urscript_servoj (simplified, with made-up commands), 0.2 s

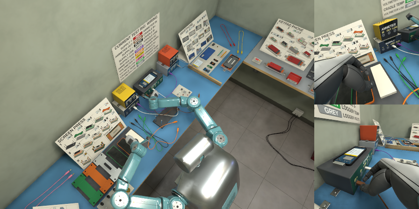R joints 117 30 -99 72 -136 89 -31, 788 -309 47, 64 -1 -77, -2 -100 0, 3, tips 14 33 124, 16 58 125, 6 45 62. L joints 132 39 -94 116 -111 69 -83, 598 72 114, 8 -36 -93, -99 -12 -5, 11, tips 15 -28 125, 15 -65 125, 6 -44 75. Torso joints 87. Base. Camera 120 415 1474, 33 -41 -85, -78 -62 -1
right: servoj([2.0393, 0.5175, -1.7197, 1.2485, -2.3696, 1.5523, -0.5482])
right: rq_move(246)
right: set_thumb([0.014, 0.033, 0.124])
right: set_index([0.016, 0.058, 0.125])
right: set_middle([0.006, 0.045, 0.062])
left: servoj([2.3101, 0.6815, -1.6404, 2.0249, -1.9341, 1.2112, -1.4446])
left: rq_move(225)
left: set_thumb([0.015, -0.028, 0.125])
left: set_index([0.015, -0.065, 0.125])
left: set_middle([0.006, -0.044, 0.075])
set_torso([0.087])
set_base([0.000, 0.000, 0.0000])

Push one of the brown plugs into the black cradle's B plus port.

right: servoj([2.0919, 0.6014, -1.7152, 1.4104, -2.3468, 1.6034, -0.5911])
right: rq_move(225)
right: set_thumb([0.014, 0.028, 0.124])
right: set_index([0.015, 0.065, 0.126])
right: set_middle([0.006, 0.044, 0.066])
left: servoj([2.2192, 0.6938, -1.6564, 1.9666, -2.1102, 1.1813, -1.2169])
left: set_thumb([0.016, -0.028, 0.125])
set_base([0.000, 0.000, 0.0003])
